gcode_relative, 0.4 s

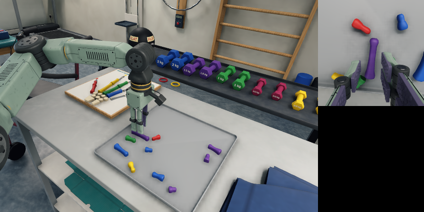R 637 -114 57, 0 0 -100, -99 -13 0, 30. Base. Camera 212 -480 511, 68 47 -55, 59 -80 5

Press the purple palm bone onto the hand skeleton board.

G91 G1 X-1.2 Y-0.4 Z-23.3 A0.1 B-0.2 C-4.4 S22.0
